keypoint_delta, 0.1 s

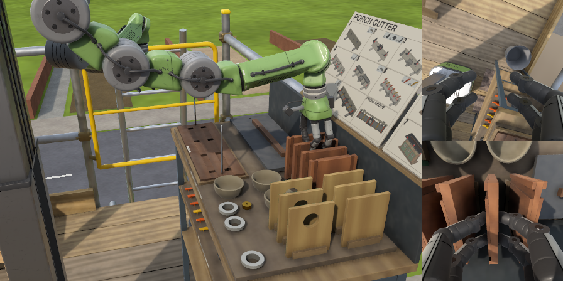R 284 531 1078, 11 99 3, -24 0 97, 8, tips 18 -12 145, 18 12 146, -18 12 146, -18 -12 145. L -290 552 1700, 0 100 0, 85 0 53, 46, tips 18 31 146, 18 -31 147, -18 -31 147, -18 31 147. Base. Camera 685, -1 43 90, 100 2 0

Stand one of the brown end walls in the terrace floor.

R500474500499501507503501492t500528484i500460472m500462474r500539473 L500500500t500500500i500500500m500500500r500500500 B500500500
